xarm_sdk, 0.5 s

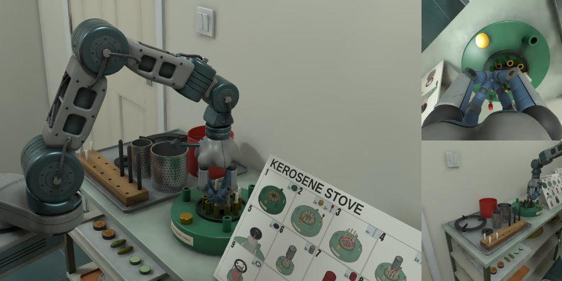R 437 -318 118, 1 1 -100, 100 -6 1, 3, tips 0 -10 157, 11 0 158, 0 12 158, -10 0 158. Camera -439 -1031 752, 70 59 -40, 65 -76 2
arm.set_servo_cartesian([436.6, -317.7, 118.2, 179.2, -0.7, 86.4])
arm.set_gripper_position(14)
arm.move_thumb(0.0, -10.1, 156.9)
arm.move_index(11.2, 0.0, 157.6)
arm.move_middle(0.0, 11.6, 157.5)
arm.move_ring(-10.3, 0.0, 157.6)

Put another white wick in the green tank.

arm.set_servo_cartesian([436.7, -318.2, 118.5, 179.1, -0.6, 86.4])
arm.set_gripper_position(66)
arm.move_thumb(0.0, -16.3, 157.2)
arm.move_index(17.0, 0.0, 157.5)
arm.move_middle(0.0, 17.3, 157.8)
arm.move_ring(-16.8, 0.0, 157.6)
